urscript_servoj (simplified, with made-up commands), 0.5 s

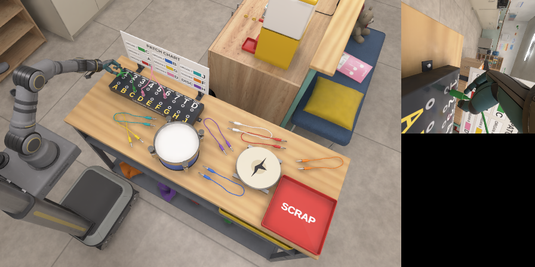R joints -6 40 5 95 -100 36 60, 627 -30 92, 18 -74 -65, 97 25 -2, 9, tips 12 25 104, 13 54 105, 6 37 58. Torso joints 580. Base. Camera -11 -874 1259, 39 22 -89, 48 -88 0
servoj([-0.0964, 0.7003, 0.0895, 1.6521, -1.7426, 0.6271, 1.0454])
rq_move(228)
set_thumb([0.012, 0.025, 0.104])
set_index([0.013, 0.054, 0.105])
set_middle([0.006, 0.037, 0.058])
set_torso([0.580])
set_base([0.000, 0.000, 0.0000])

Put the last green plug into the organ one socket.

servoj([0.2255, 0.6468, 0.3186, 1.5936, -1.1637, 0.3708, 0.5468])
set_thumb([0.012, 0.024, 0.104])
set_middle([0.005, 0.036, 0.062])
set_base([0.000, 0.000, -0.0001])
